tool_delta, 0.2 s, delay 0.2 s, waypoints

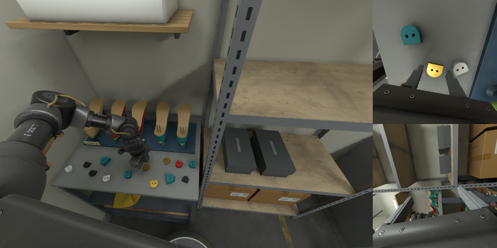R 215 773 -106, 14 -10 98, 14 99 8, 110. L -231 719 368, 0 100 0, 29 0 96, 55. Base. Camera 748, 0 73 69, 100 0 0

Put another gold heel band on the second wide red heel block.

R499500500500501500500 L500500516500500501484
